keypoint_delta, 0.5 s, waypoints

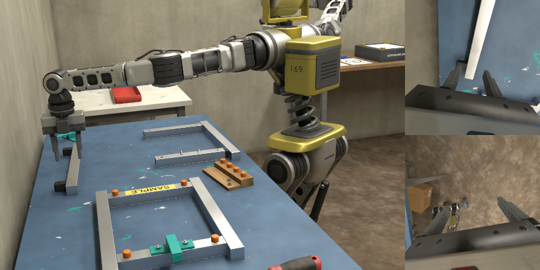R 307 305 2114, 0 100 0, 72 0 69, 110. L -394 436 1226, 0 100 1, 98 -1 20, 50. Base. Camera 533, -1 31 95, 100 5 0

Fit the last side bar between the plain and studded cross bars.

R500500500 L479543607 B500500500
